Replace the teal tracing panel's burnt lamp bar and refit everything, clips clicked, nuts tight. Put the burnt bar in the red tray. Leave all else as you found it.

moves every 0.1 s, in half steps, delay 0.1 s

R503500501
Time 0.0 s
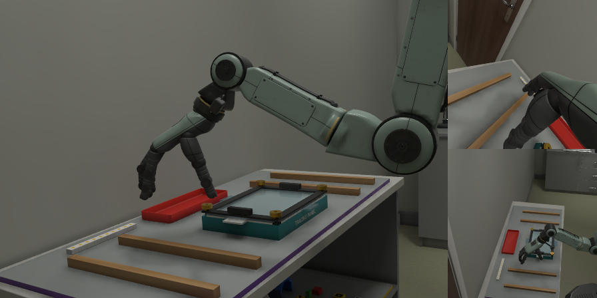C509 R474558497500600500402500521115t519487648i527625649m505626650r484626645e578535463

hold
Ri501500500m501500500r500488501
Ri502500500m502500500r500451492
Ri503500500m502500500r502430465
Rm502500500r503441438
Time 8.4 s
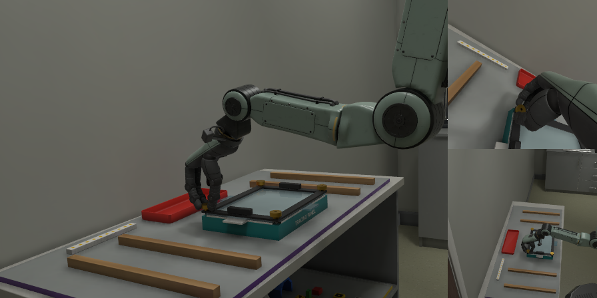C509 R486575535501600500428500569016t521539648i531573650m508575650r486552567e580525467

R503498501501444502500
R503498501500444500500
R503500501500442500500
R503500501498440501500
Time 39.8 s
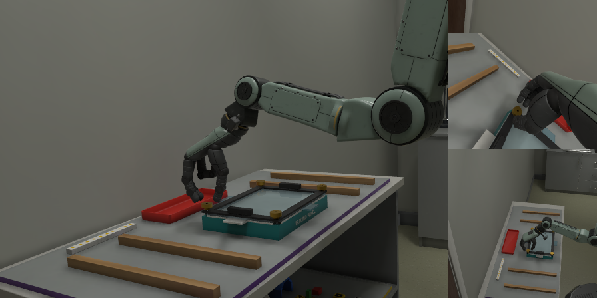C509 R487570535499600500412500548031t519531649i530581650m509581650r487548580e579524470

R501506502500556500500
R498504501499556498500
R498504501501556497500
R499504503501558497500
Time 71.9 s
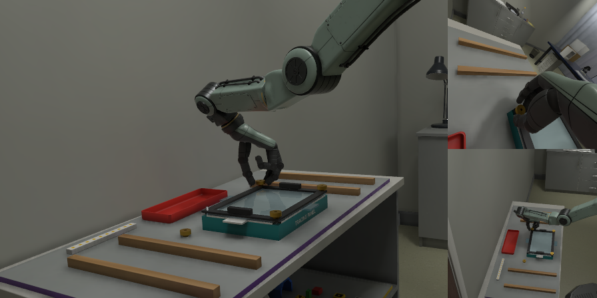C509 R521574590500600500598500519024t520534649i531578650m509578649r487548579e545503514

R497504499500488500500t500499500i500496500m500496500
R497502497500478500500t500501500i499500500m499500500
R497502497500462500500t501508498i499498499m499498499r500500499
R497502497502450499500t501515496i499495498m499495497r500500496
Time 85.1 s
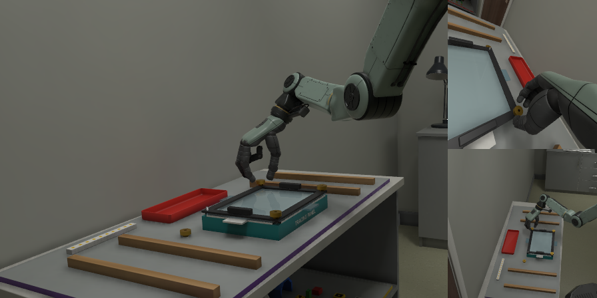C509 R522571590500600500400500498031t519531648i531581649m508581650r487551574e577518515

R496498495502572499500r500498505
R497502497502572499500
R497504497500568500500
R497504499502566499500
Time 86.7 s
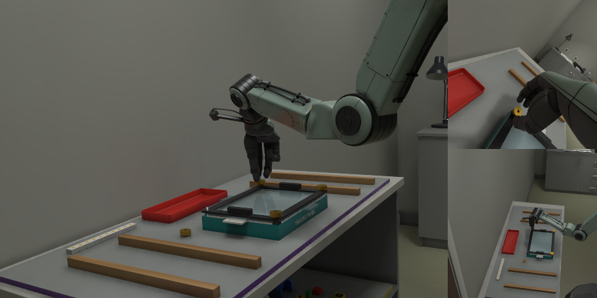C509 R521570590499600500545500589031t519531648i531581649m508581650r487548579e566527492

R497508499499574498500
R497512499497570497500
R497514499497564497500
R497512499497556499500
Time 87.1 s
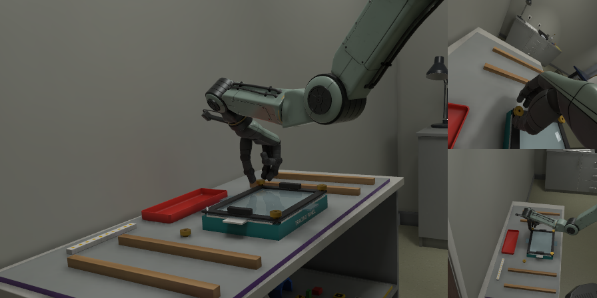C509 R521572590499600501585500553031t519531648i531581649m508581650r487548579e554517502

R497510499497548499500
R497508499499544498500
R497506499500528500500
hold
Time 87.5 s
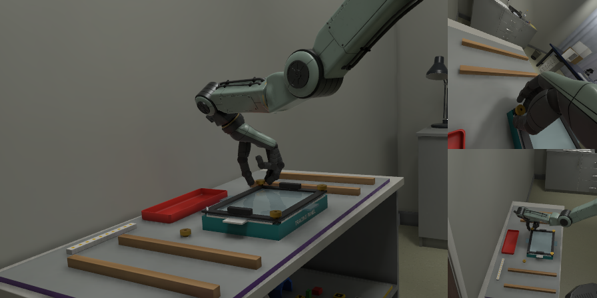C509 R521574590500600500598500519031t519531648i531581649m508581650r487548579e546504513

hold
hold
R499502498
hold
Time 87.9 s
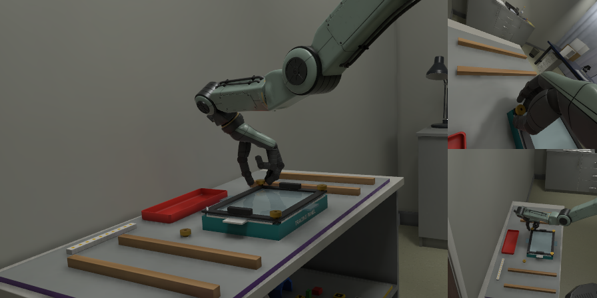C509 R521574590500600500598500518031t519531648i531581649m508581650r487548579e545503514

Rt500503500i499498500m500497500
R497502499500498500500t500505500i499495500m500495500
R497502499500496500500i500492500
R497502497499496498500t500504500i500497500m500495500
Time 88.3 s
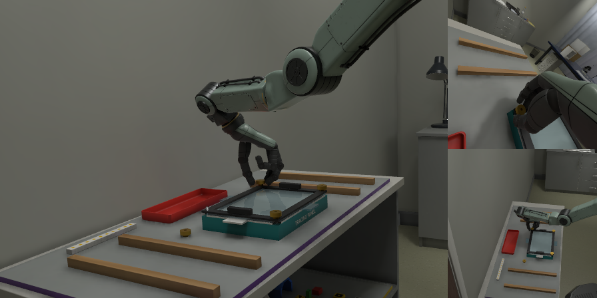C509 R521574590500600500598500519024t519534648i530578650m508577650r487548579e545503514

R497502499499492498500t500503500i500496500m500496500
R497502499500488500500t500503500i500501500
R497502497503476501500t500501500m500499500
R497502497502458499500t501507498i499498499m500497498r500500498
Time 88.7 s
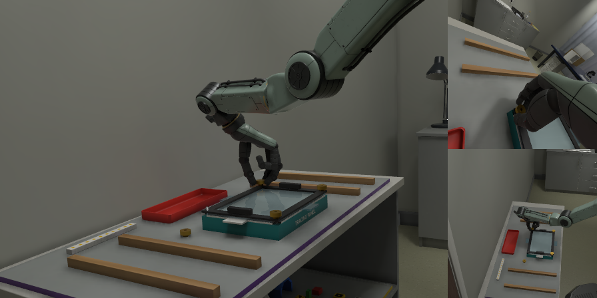C509 R521574590500600500596500527019t519537649i531575650m508574650r487548579e546505513

R497502499500448500500t501512496i499494498m500494497r500500496
R497502499500438500500t502516495i499492498m500492496
R497502499502428499500t501514496r500500496
R497502499503424501500t501515496m500492497r500500497
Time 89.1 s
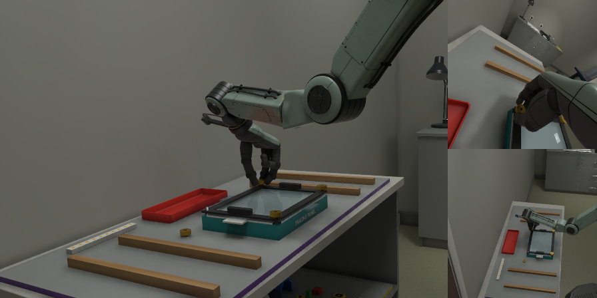C509 R521574590500600499576500565016t520539648i531574649m508573649r487548576e554517503

R497502499501424502500r500500497
R497502499500426500500r500501497
R497502499502430499500r500501497
R497502499503432501500
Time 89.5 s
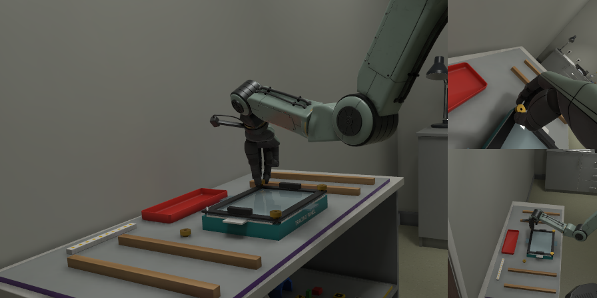C509 R521574590501600499529501596015t520539648i531573649m508573649r487549572e566528492

R497502499501434502500r500501497
R497502499500438500500
R497502499500438500500
R497502499501438502500t500515495r500502499
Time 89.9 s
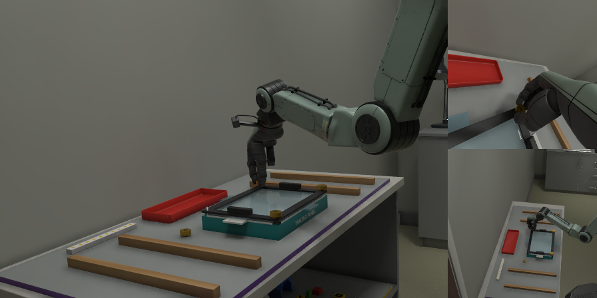C509 R521574590501600500479500598015t520539648i531573649m508573649r487550568e575532488

R497502499501440502500
R497502499500440500500
R497502499500438500500
R497502499498438501500
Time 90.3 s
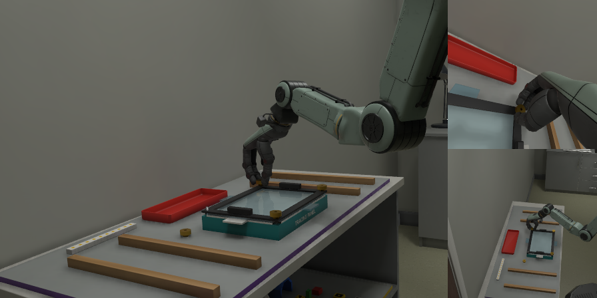C509 R521574590501600500437500578015t519539648i531573649m508573649r487552567e579532490

R497502499498438501500
R497502499500434500500
R497502499500432500500
R497502499498430501500
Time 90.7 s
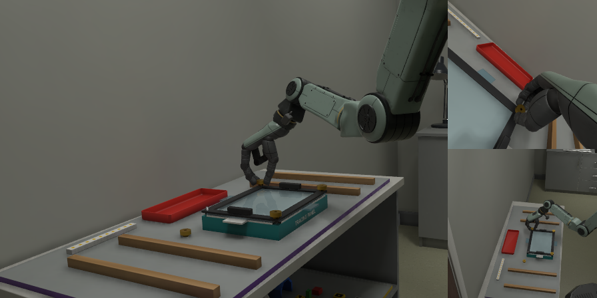C509 R522574590500600501408500539015t519539648i531573649m508573649r487552567e579528499

R497502499497426499500
R497502499497426499500
R497502497497432499500
R497502497499438498500
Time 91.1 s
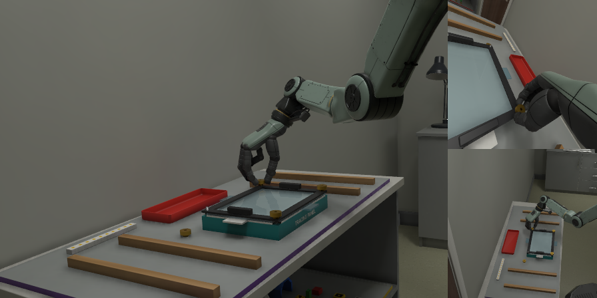C509 R522574590500600501401500485015t520539648i531573649m508573649r487552567e577518514

R499502496499446498500
R499502496497454499500
R497502497497458499500
R499502496499466498500
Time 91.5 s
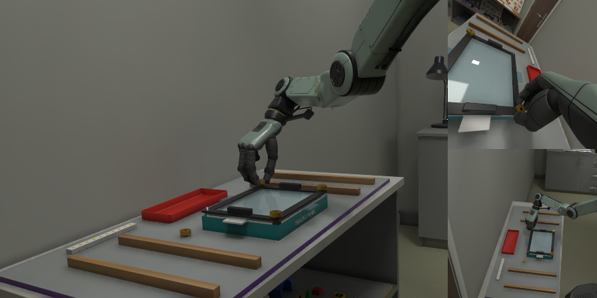C509 R522574590499600500414499449015t520539648i531573649m508573649r487552567e572505527

R498502494499482498500
hold
hold
R498502494499502498500t499513496m500494498
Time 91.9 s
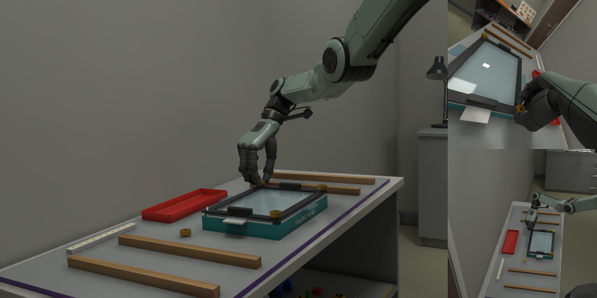C509 R522574590499600500421499439015t520539648i531574649m508573649r487552567e569498533

Rt499505498i500498499m500498499
R498502494499504498500t500499500i500501500m500501500
R499502496499510498500
R499500496499520498500i500501500m500501500
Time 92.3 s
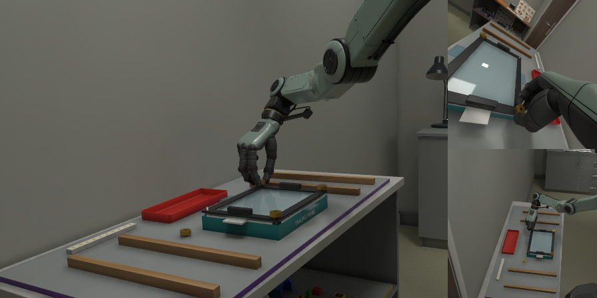C509 R521574590499600500419499441018t520537648i531574649m508574650r487552567e569499532

R499498496499532498500t500499500i500501500m500501500
R498494494500542500500t500498500i500502500m500502500
R498492494500550500500t500495500i500506500m500506500r500499502
R500494494500554500500t500494500m500506500r500497507
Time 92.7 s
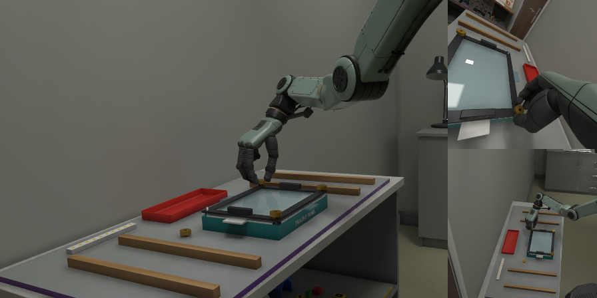C509 R521573590500600500407500464022t520535648i531577649m508576650r487552568e573508525

R499494496502560499500t500497500i500503500r500497508
R497492497502566499500r500498508
R497494497500570500500t499500500r500499505
R497500497500572500500r500500503
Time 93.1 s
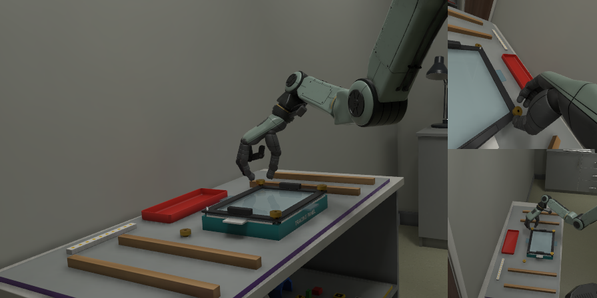C509 R522570590500600500401500511031t520531648i531581649m508581650r487548577e578521511

R497502497500572500500r500500502
R497504497500568500500
R497504497501566497500
R497504497501564497500
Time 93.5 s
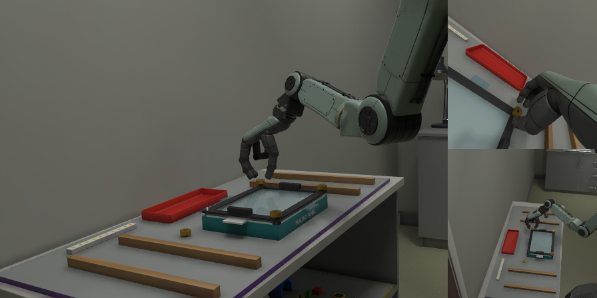C509 R522570590499600499421500561031t519531648i531581649m508581650r487548579e579529497

R495504497501562497500
R495504497501562497500
R496504499501562497500
R497504499501562497500
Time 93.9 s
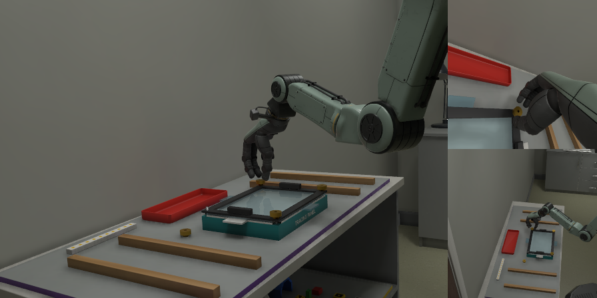C509 R521570590499600500458500591031t519531648i531581649m508581650r487548580e578532490

R497504499501564497500
R496504499499564498500
R496502499499566498500
R496504499499568498500
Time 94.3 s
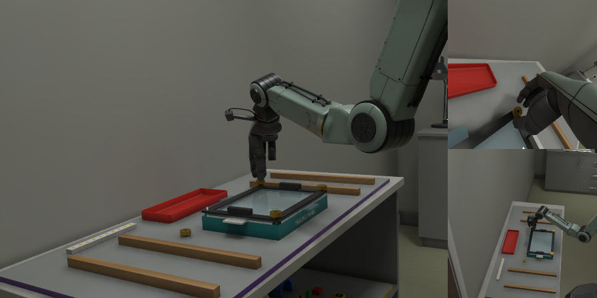C509 R521570590499600500506500600031t519531648i531581649m508581650r487548580e573531489

R496504499499570498500
R497504499499574496500
R497504499499576496500
R496508499499574496500
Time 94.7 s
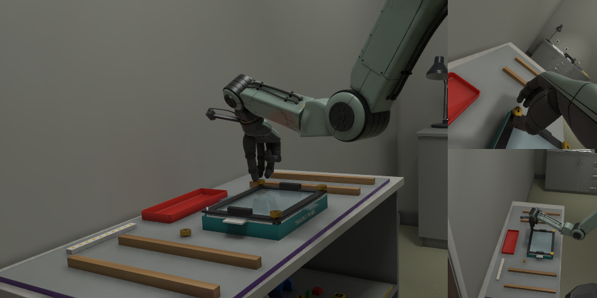C509 R521571590499600500557500582031t519531648i531581649m508581650r487548580e563526494

R497512499499570496500
R497512499497564499500
R497512499497556499500
R497510499497548499500
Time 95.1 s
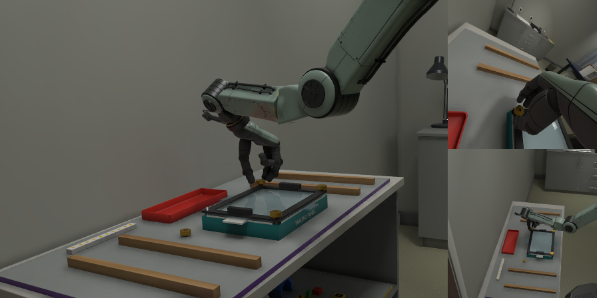C509 R521573590499600501590501543031t519531648i531581649m508581650r487548580e552514505

R497510499499544498500
R499506498499528498500
hold
hold
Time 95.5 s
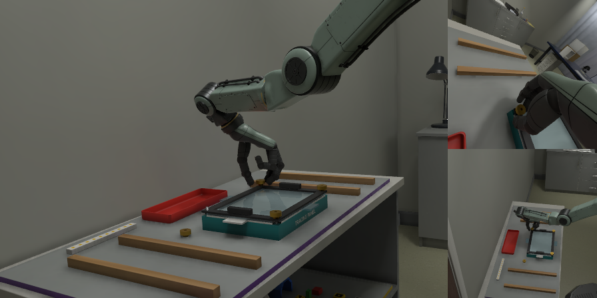C509 R521574590500600500598500518031t519531648i531581649m508581650r487548580e545503514

R499502498500500500500
R497502499
Rt500502500i500499500m500497500
R497502499500496500500t500506500i500495500m500495500
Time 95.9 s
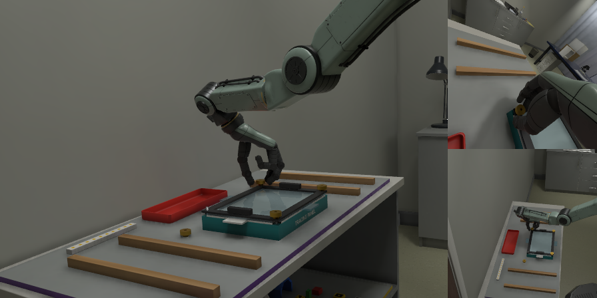C509 R521574590500600500598500518031t519531648i531581649m508581650r487548580e545503514

Rt500504500i500492500
R499502498500496500500t500504500i499497500m500495500
R497502499500492500500t500503500i499496500m500496500
R497502499500486500500
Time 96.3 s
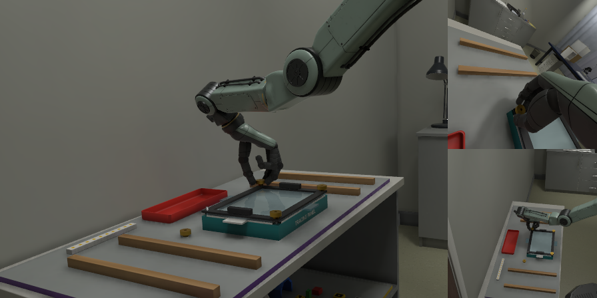C509 R521574590500600500598500521021t519535648i531575650m508575650r487548580e545504514

R497502497500476500500t500504499i500498500m500498499r500500499
R497504497500460500500t501510497i499496499m500496498r500500497
R497504497502448499500t501516495i499493497m500493496r500500496
R497502497502438499500
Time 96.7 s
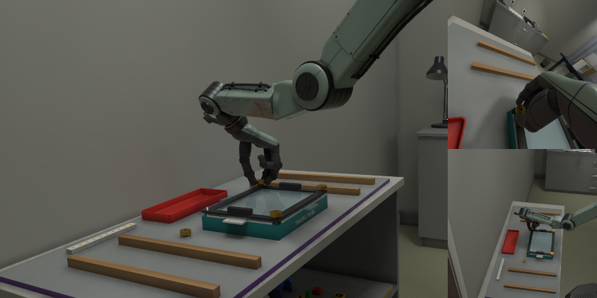C509 R521574590500600499590500544018t520537648i530574650m508574649r487548578e549511508

R497502499500428500500t501516495i499491497m500492497r500500497
R497502499501424502500r500500497
R497502497503424501500r500500497
R497502499502426499500t500515496r500501497
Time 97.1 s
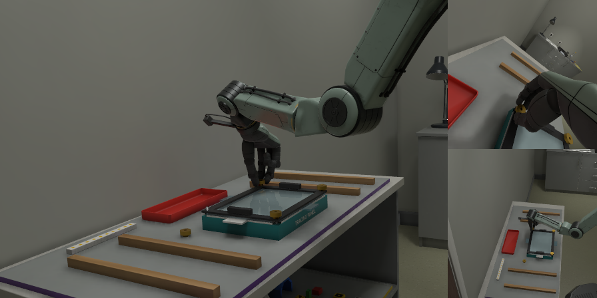C509 R521574590500600499554501584017t520538648i531574649m508574649r487548573e560523497

R497502499500430500500r500501497
R497502497501432502500
R499502496501434502500i499492498r500501497
R499502498501436502500
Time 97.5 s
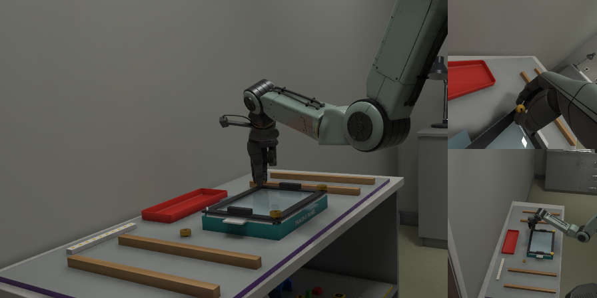C509 R521574590500600500503500600017t519538648i531573649m508574649r487549570e571530489

R499504498500438500500
R497502497500440500500t501516495r500502499
R497502499501440502500
R499502498501440502500
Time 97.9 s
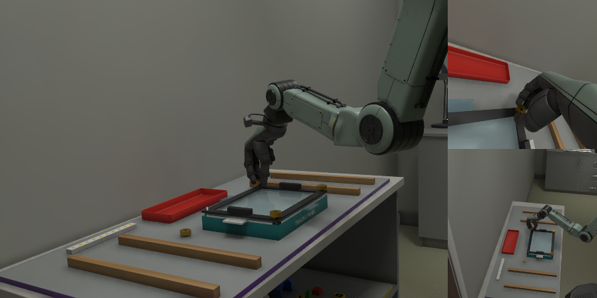C509 R521574590500600500457500590017t519538648i531573650m508574649r487551568e577532488

R499502498500438500500
R497504499500438500500
R497502499500438500500
R497502499498434501500
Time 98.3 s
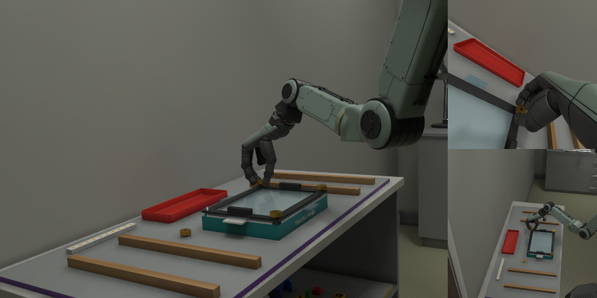C509 R521574590500600501421500561016t519538648i531573650m508573649r487552568e579530494

R497504499498432501500
R497502499500430500500
R499502498499426498500
R499502498497426499500
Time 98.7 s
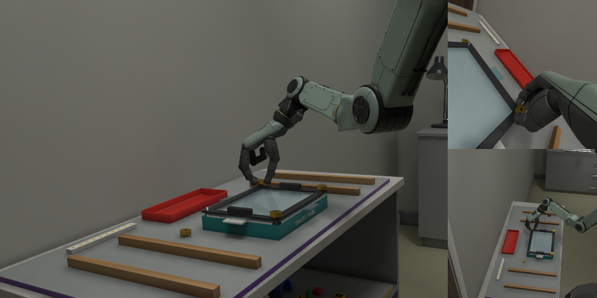C509 R521574590500600501401500513016t519538648i531573650m508573649r487552568e579524506

R497502499498432501500
R497502499500438500500
R499502498499448498500
R497502497499456498500
